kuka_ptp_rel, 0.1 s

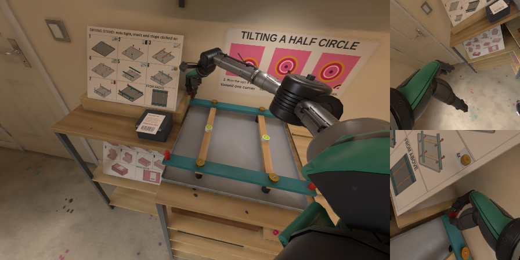R joints 81 48 -73 53 73 -53 10, 682 -420 105, 0 0 -100, 100 -8 0, 11, tips 14 33 124, 23 57 125, 6 60 124, -10 43 56, -22 42 51. L joints 57 105 -44 130 98 -54 9, 398 323 218, 0 -1 -100, -93 37 0, 96, tips 15 12 123, 21 -106 124, 4 -106 125, -13 -107 122, -28 -104 102. Torso joints 281. Base. Head -33 38. Camera 110 -47 492, 61 -43 -67, -54 -84 5

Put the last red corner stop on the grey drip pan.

R: PTP_REL {A1 -0.12, A2 0.16, A3 0.00, A4 0.24, A5 -0.04, A6 0.06, A7 0.11}
R: GRIP(0.0)
